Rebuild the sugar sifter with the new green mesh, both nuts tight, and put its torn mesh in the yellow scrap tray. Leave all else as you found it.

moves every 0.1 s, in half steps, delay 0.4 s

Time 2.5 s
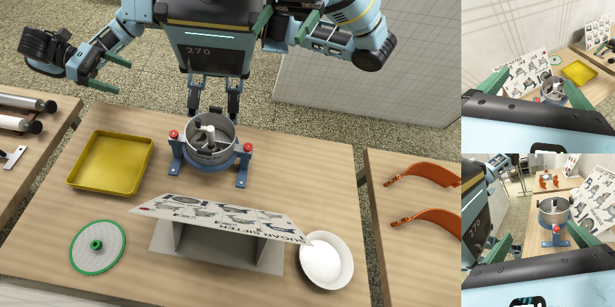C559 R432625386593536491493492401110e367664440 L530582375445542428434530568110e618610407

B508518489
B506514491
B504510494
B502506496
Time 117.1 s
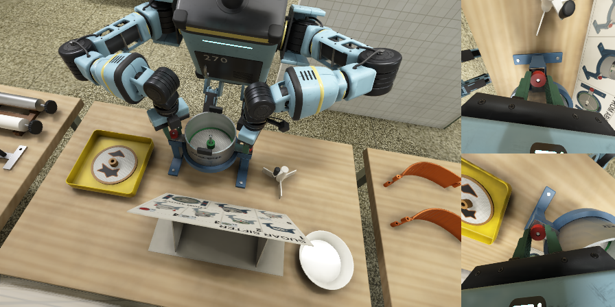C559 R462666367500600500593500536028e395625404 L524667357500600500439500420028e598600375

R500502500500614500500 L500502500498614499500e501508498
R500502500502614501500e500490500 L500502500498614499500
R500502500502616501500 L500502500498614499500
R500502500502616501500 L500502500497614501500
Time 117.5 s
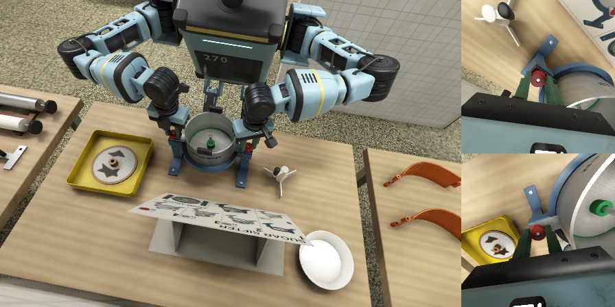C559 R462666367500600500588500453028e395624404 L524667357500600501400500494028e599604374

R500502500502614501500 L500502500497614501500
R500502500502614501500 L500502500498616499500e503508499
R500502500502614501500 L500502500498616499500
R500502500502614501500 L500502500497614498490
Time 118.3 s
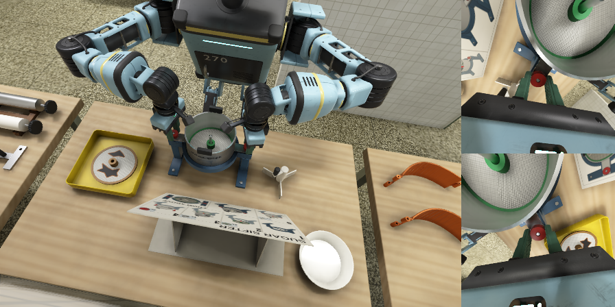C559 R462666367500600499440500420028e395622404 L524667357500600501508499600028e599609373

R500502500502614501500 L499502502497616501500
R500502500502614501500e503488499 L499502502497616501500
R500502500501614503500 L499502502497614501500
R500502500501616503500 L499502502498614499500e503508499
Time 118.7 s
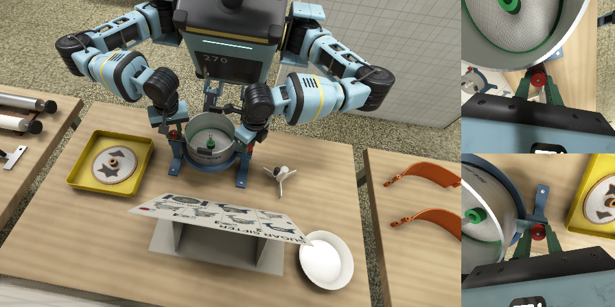C559 R462666367500600500400500493028e395621404 L524667357500600501581499559028e599611372

R500502500501616503500 L499502502498614499500
R500502500502614501500 L499502502498616499500
R500502500502606501500 L500502500498608499500e498504499
R500502500502592501500 L500502500498592499500
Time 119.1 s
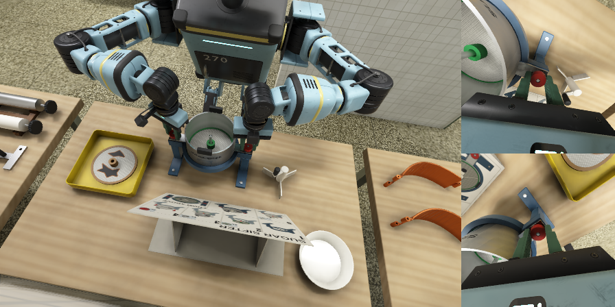C559 R462666367500600499430501571028e395619405 L524667357500600500597500477028e599614372

R500502500502566501500 L500502500498566499500
R500502500502530501500 L500500500498530499500
R500502500502508501500 L500500500498508499500
hold
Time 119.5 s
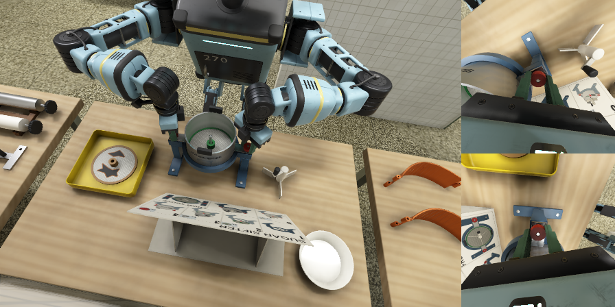C559 R462666367500600499501501600028e395618405 L524667357500600501553501415028e600615372

hold
R500502500502498501511 L500500500498500499511
hold
R500500500
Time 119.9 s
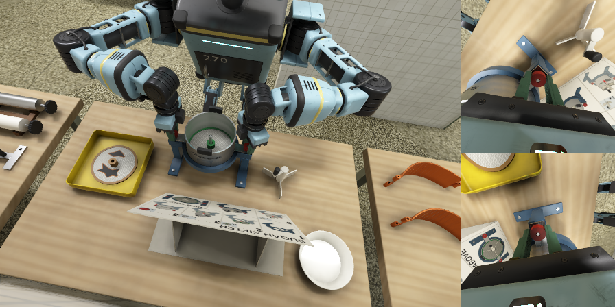C559 R462666367500600499515501599028e395618405 L524667357500600501540501408028e599616372

hold
R500498500500482500500 L500500500500480500500
R500498500500450500500e499494502 L500500500500448500500
R500500500501418498500 L500500500500420500500
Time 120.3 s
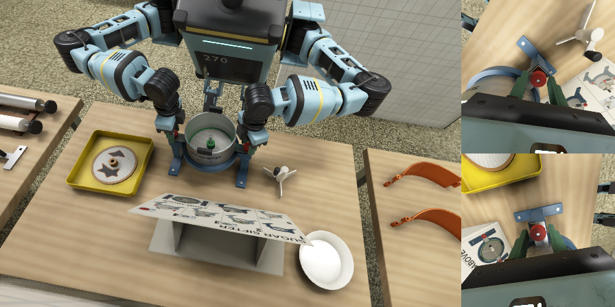C559 R462667367500600500514500599039e395618404 L524667357500600500540500408039e599615372

R500500500501398498500 L500500500500398500500
R498502499500388500500 L500502500502388501500e503490502
R500500500498384499500 L500500500501384503500
R502500501501384498500 L500498500501384503500
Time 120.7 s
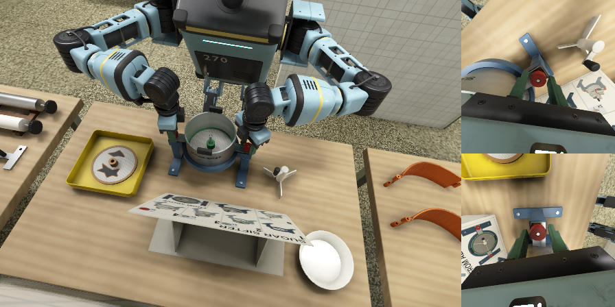C559 R462666367500600500480500598039e395618405 L524667357500600500569500428039e599615372

R500500500501384498500 L502500501502384501500e499488502
R500500500500384500500e500498500 L500500500502384501500
R500500500498384499500 L498500499500384500500
R500498500499384497500 L500500500500384500500
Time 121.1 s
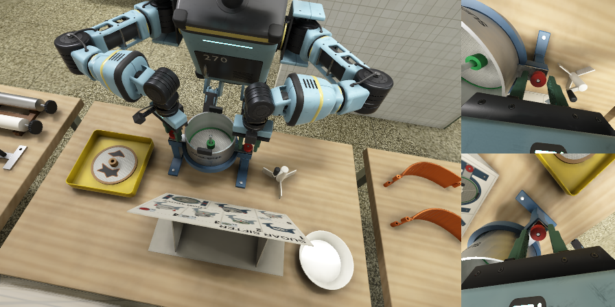C559 R462666367500600500413500549039e395620404 L524667357500600500600500505039e600613372

R498502499501384498500 L500500500502384501500
R498500499500384500500 L500500500502384501500e499490502
R500500500500384500500 L500500500500384500500
R502500501500384500500 L500500500499384502500
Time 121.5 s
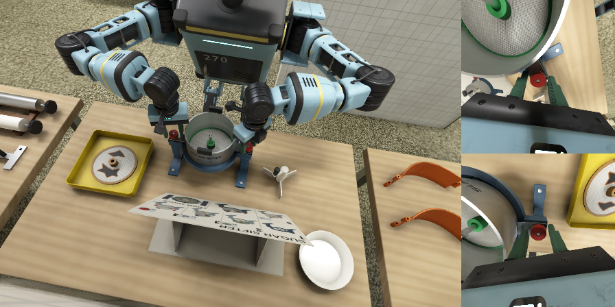C559 R462666367500600500406500465039e395621404 L524668357500600500561500580039e599611372

R500500500501384498500 L500500500501384503500e502488504
R500500500501392498500e500498500 L500500500502392501500
R500500500500406500500 L500498500500406500500
R500498500498434499480 L500498500500434500480
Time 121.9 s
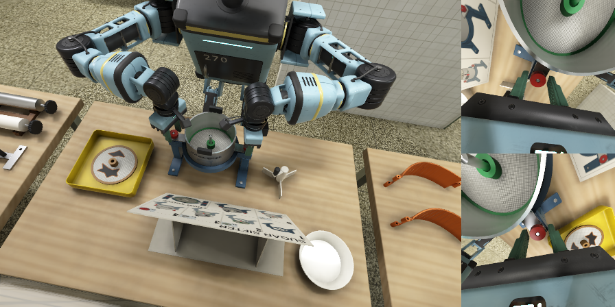C559 R462666367500600500467500406039e395622404 L524668357500600500478500598039e599609373

R502502501501468498500 L502502501500468500500
L500500500500492500500
R500500500500500500500
R500500500500518500500 L500500500500518500500
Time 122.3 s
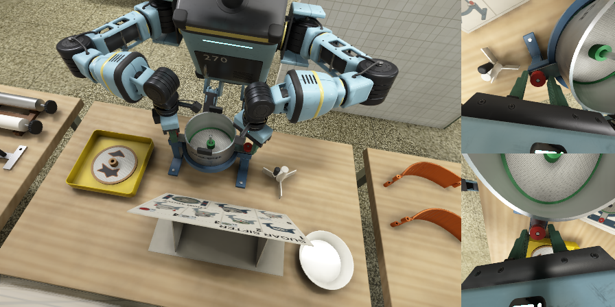C559 R462666367500600500534500406032e395623404 L524667357500600500421500562035e599606373

R500500500500548500500 L500500500500548500500
R500500500500578500500 L500500500500576500500
R500500500499596502500 L500500500498596499500e503508499
R500500500499606502500e500490500 L500500500498606499500
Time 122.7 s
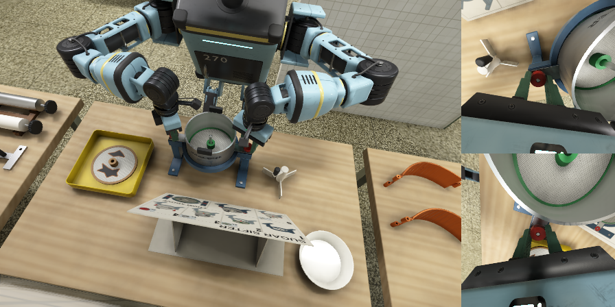C559 R462666367500600500533500406028e395623404 L524667357500600500422500563028e599606373

R500500500499608502500 L500500500498610499500
R500500500499610502500 L499500502498610499500
R500500500501610503500 L499500502498608499500e499504497
R500500500501610503500 L499500502498610499500
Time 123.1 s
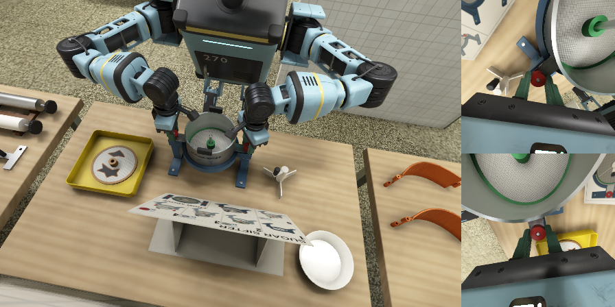C559 R462666367500600500466500406028e395622404 L524667357500600501478499598028e599609373

R500500500499608502500 L499500502496610500500
R500500500499608502500 L499500502497610501500
R500500500501610503500e503488499 L499500502498610499500e502506497
R498500499501610503500 L499500502498608499500
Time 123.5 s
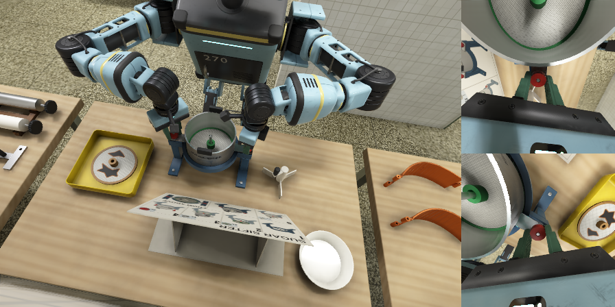C559 R462666367500600500408501461028e395621404 L524668357500600501557499582028e599611372

R498500499501610503500 L499500502498610499500
R498500499501602503500 L499500502498604499500e503508499
R498500499501590503500 L501500503500592500500
R500500500501566503500 L501500503500566500500
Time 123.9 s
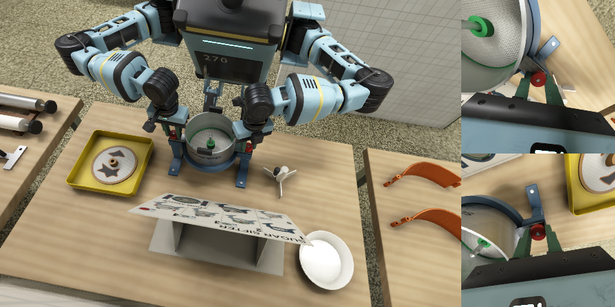C559 R462666367501600500408501540028e395620405 L524668357500600500599500516028e599613372

R500500500502534501500 L500500500500532500500
hold
L498500499500504500500
hold
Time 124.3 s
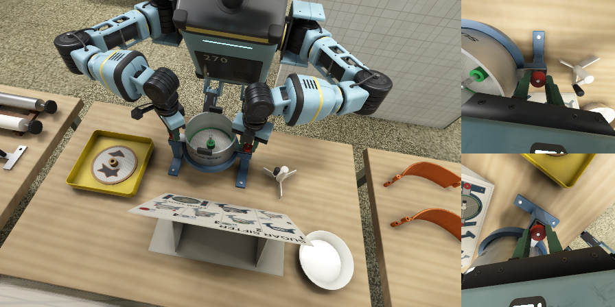C559 R462666367500600500449500586029e395619405 L524668357500600500589500454029e600615372

hold
R500500500500516500500
R500500500500530500500
R500500500500536500500
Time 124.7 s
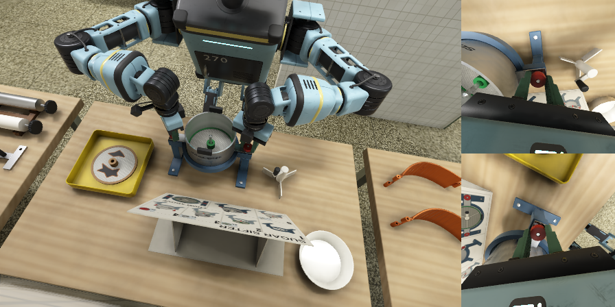C559 R462666367500600500453500588029e395619404 L524668357500600500587500451029e599615372

R498500499500534500500
R498500499500524500500
hold
R498500499
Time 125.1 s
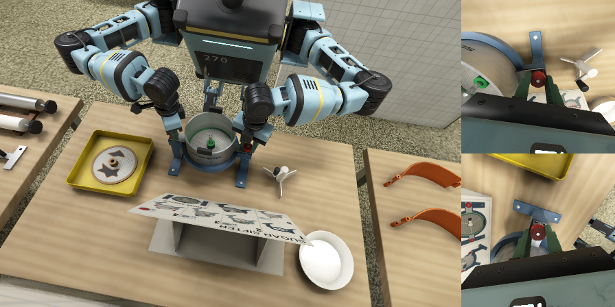C559 R462666367500600500468500595029e395619405 L524668357500600500587500450029e599615372

hold
R498500499500502500514 L498500499500502500513
hold
hold
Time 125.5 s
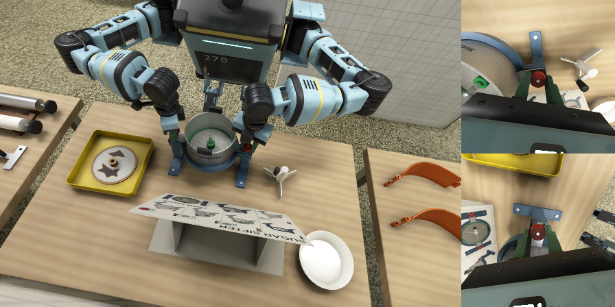C559 R462666367501600500477500597028e395619405 L524668357500600500587500450029e599615372

hold
R502496501 L502496501
R500476500 L502478501
R497454501498494499500e500470504 L503460499499494502500e504474505
R480440502494468491500 L509458496499474506500
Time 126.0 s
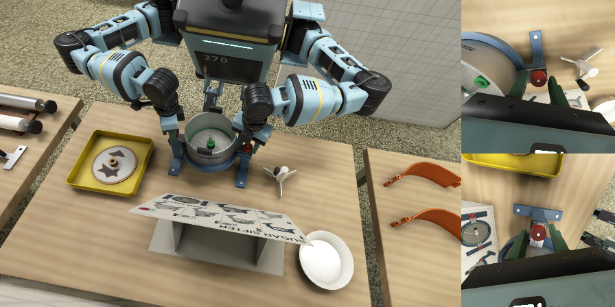C559 R462666367501600500478500597042e395619405 L524668357500600500586500450042e599615372

R462440505486438484500 L518466494500448512504
R450450504477418481500 L524480491502424515500
R446462504467408482500 L529490487502410520500
R444470503459408491500 L533500485504404524500e561506531
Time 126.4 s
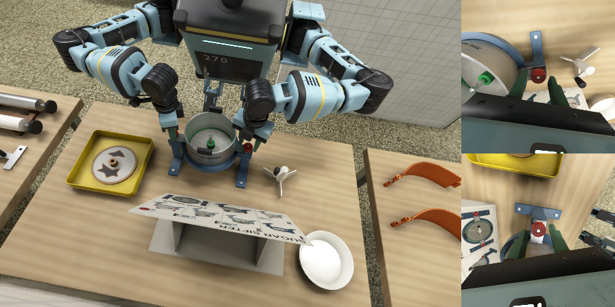C559 R461660367502600499473502596042e393615407 L524662357499600500588501453042e601611373

R444474503452410498500 L535506486506402525500e562506534
R442476502447412505500 L535508486506400525500e558510536
R440480502444416515500e452516593 L533508485507402526500e555514537
R442482502443422523500e459510592 L534510483508402529500e552518537
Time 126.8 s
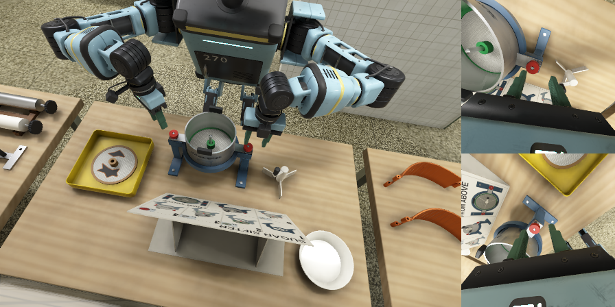C559 R450649367519597485424524560042e378618422 L530658355487599496599513510046e612612379

R447482502443430528500 L537510483510404530500e552518544
R457488501454446525500 L537516483510404532500e548520544
R469490500467464522500 L537514483509404534500e544520544
R484494499482480514500 L537514483510406537500e541520544
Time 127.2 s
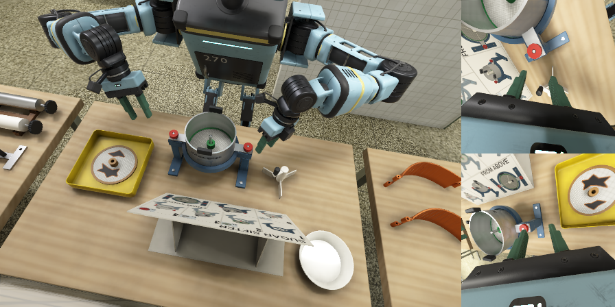C559 R438644368529588463404528491042e368622441 L537660352475596486562527574046e624614387

R494498499491492506500 L538514481511408540500e538520545
L538514481511410540500e535518543
L537512483508414540500
L529512487505432534500
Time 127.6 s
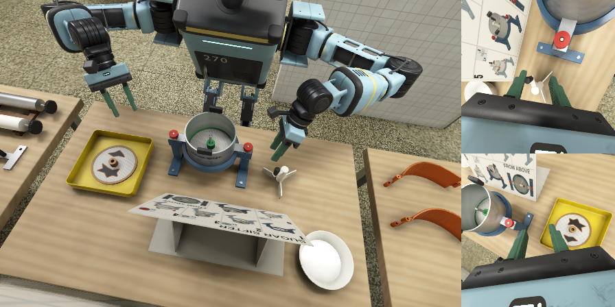C559 R429642368530579447412502453042e364623453 L545663348468590471490527596046e634619396

L521510492505452526500
L513504494502470515500
L507502497500486507500
L501500498501496503500
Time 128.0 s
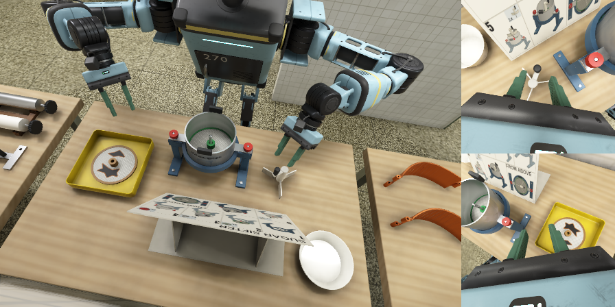C559 R429642368530579446413500451042e364622454 L553666345466583455428509569046e641623405

hold
L500500500
hold
L500504500
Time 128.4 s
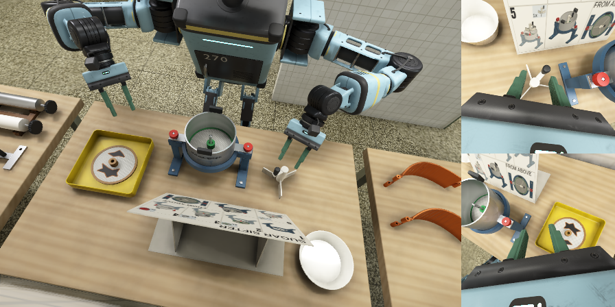C559 R429642368530579446413500451042e364622454 L555667344467580449416500554046e642624407

L500520500
L500540500
L499554497
L499560497
L498558499
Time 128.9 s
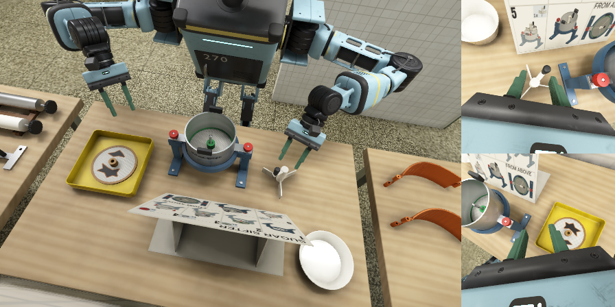C559 R429641368530579446413500451042e364622453 L555667343467580449416500554046e642624407

L500550500
L500534500e498506496
L500516500e498500496
L500504500e498496496
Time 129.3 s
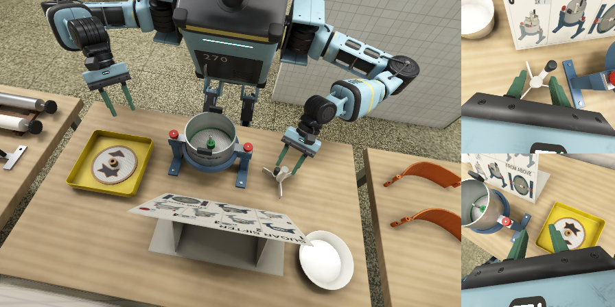C559 R429642368530579446413500451042e364622453 L555679343467580450416500554046e641628406

Le498500499
hold
hold
L500502500500500500471
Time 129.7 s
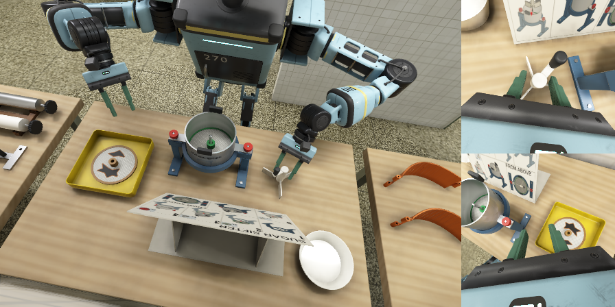C559 R429642368530579446413500451042e364623453 L555685343467580450416500554046e641629405

hold
hold
hold
hold
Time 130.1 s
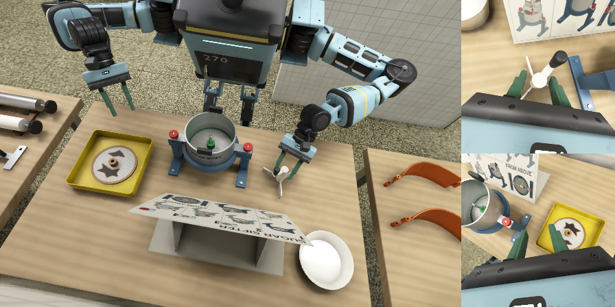C559 R429641368530579446413500451042e364623453 L555685343467580450416500554046e641629405

hold
L500496500
L500474500
L500448500
L500418500
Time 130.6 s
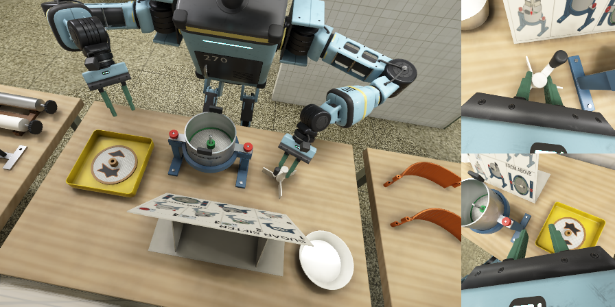C559 R429642368530579446413500451042e364623453 L555686343467580450416500554025e641629405

L500394500
L497384501e496462495
L491382504500502500500e492458490
L476384509500506500500e484462476
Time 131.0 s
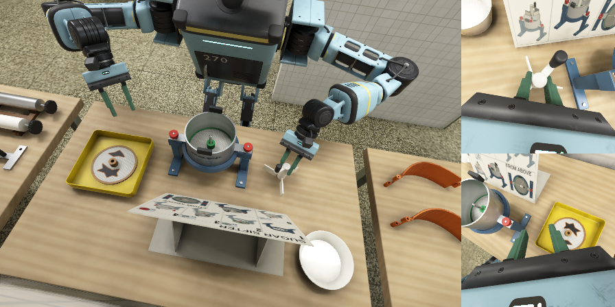C559 R429642368530579446413500451042e364623453 L555675343467580449416500554025e642626406

L459390512500512500500e472458469
L436406516500518500500e462458455
L416418521500524500500e448454447
L400442528500528500500
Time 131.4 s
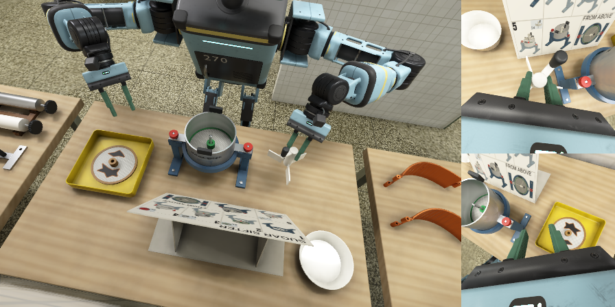C559 R429641368530579446413500451042e364623453 L553649344466580450417500556025e640618404

L390456533500530500500
L386470535500532500500
L385480534499534502500e422474447
L383488533499534502500e417476451
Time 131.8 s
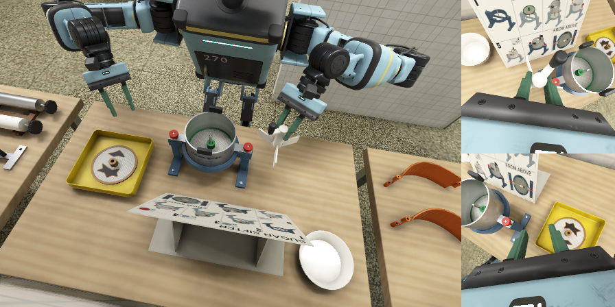C559 R429642368530579446413500451042e364623453 L536632348459580457428500569025e630609393

L385490534500532500500e415480454
L397496533500528500500e420488462
L418502527499524502500e435498472
L450514516499516502500e461506483
